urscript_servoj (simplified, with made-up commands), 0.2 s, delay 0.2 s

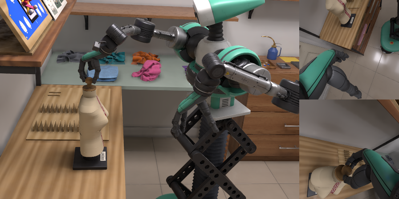R joints 110 -7 -89 51 65 -106 97, 584 41 371, 2 0 -100, 69 -72 1, 25, tips 15 28 124, 23 69 126, 5 67 125, -10 43 56, -22 42 51. L joints 69 97 -42 98 109 -101 -44, 338 494 362, -23 27 -93, -60 72 36, 96, tips 15 12 123, 21 -106 124, 4 -106 125, -13 -107 122, -28 -104 102. Torso joints 288. Base. Camera 843 1387 910, -32 -85 -41, -94 33 6
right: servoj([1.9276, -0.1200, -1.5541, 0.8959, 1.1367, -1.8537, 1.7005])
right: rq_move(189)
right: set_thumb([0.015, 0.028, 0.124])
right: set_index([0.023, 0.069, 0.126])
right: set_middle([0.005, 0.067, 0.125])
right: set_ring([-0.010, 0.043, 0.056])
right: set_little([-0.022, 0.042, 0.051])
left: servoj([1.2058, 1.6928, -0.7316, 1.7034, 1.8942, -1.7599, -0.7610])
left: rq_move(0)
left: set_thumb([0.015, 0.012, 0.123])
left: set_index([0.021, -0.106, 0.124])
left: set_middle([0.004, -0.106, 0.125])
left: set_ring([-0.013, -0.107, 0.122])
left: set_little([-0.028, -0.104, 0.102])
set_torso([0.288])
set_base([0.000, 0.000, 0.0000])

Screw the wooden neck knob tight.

right: servoj([1.9271, -0.1204, -1.5547, 0.8957, 1.1366, -1.8535, 1.7015])
right: rq_move(173)
right: set_thumb([0.015, 0.025, 0.124])
right: set_index([0.024, 0.073, 0.126])
right: set_middle([0.005, 0.071, 0.125])
right: set_ring([-0.010, 0.044, 0.056])
right: set_little([-0.021, 0.042, 0.051])
set_base([0.000, 0.000, 0.0001])
